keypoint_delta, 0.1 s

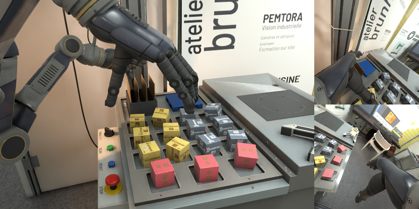R -16 158 335, 0 100 0, 100 0 -4, 96, tips 15 -12 123, 21 106 124, 4 106 125, -13 107 122, -28 104 102. L -55 254 775, 83 53 -16, -21 4 -98, 96, tips 15 36 106, 21 -129 107, 4 -131 108, -13 -131 104, -30 -123 86. Base. Camera 1157, -1 44 90, 100 2 0

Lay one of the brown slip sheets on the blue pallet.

R500500500500500500500500500 L477517496507503512487510516t500500500i500500500m500500500r500500500l500498498 B500500500
